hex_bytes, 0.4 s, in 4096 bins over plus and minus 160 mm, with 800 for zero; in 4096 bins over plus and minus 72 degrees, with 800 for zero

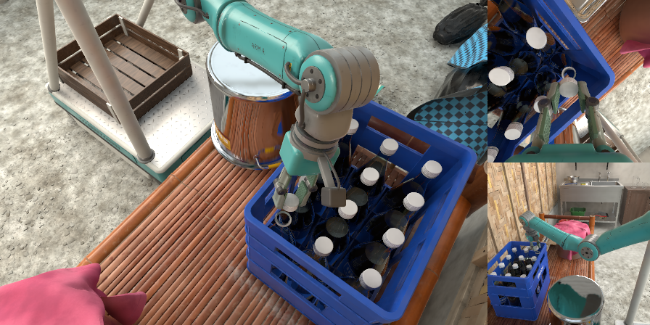R 70 506 247, -16 97 -20, -96 -20 -20, 29. Camera 867, -2 85 53, 100 2 0

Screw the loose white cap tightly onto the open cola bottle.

82982C92B800800800BEA
